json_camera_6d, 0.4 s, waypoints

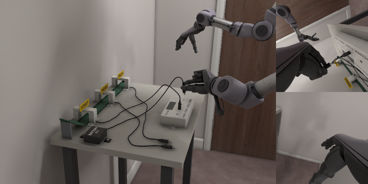R 278 -243 1749, 0 93 37, -81 -22 54, 96, tips 15 -12 123, 26 105 124, 5 106 125, -16 106 122, -40 102 103. L 179 -20 1146, -84 4 53, -49 33 -80, 6, tips 15 -36 124, 21 -58 126, 5 -55 125, -12 -42 56, -28 -40 52. Base. Camera 556, 0 -93 -37
{"right": {"position": [0.278, -0.243, 1.749], "rotation": [-0.581, 0.300, -0.757, -0.814, -0.217, 0.539], "gripper": 0.096, "thumb": [0.015, -0.012, 0.123], "index": [0.026, 0.105, 0.124], "middle": [0.005, 0.106, 0.125], "ring": [-0.016, 0.106, 0.122], "little": [-0.040, 0.102, 0.103]}, "left": {"position": [0.179, -0.020, 1.146], "rotation": [0.208, 0.943, 0.261, -0.494, 0.332, -0.804], "gripper": 0.006, "thumb": [0.015, -0.036, 0.124], "index": [0.021, -0.058, 0.126], "middle": [0.005, -0.055, 0.125], "ring": [-0.012, -0.042, 0.056], "little": [-0.028, -0.040, 0.052]}, "base": [0.000, 0.000, 0.000]}

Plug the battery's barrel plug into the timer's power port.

{"right": {"position": [0.278, -0.243, 1.749], "rotation": [-0.581, 0.300, -0.757, -0.814, -0.216, 0.539], "gripper": 0.096, "thumb": [0.015, -0.012, 0.123], "index": [0.026, 0.105, 0.124], "middle": [0.005, 0.106, 0.125], "ring": [-0.016, 0.106, 0.122], "little": [-0.040, 0.102, 0.103]}, "left": {"position": [0.166, -0.001, 1.132], "rotation": [0.149, 0.946, 0.287, -0.493, 0.323, -0.808], "gripper": 0.000, "thumb": [0.017, -0.053, 0.119], "index": [0.020, -0.047, 0.122], "middle": [0.005, -0.048, 0.122], "ring": [-0.012, -0.042, 0.056], "little": [-0.027, -0.039, 0.052]}, "base": [0.000, 0.000, 0.000]}
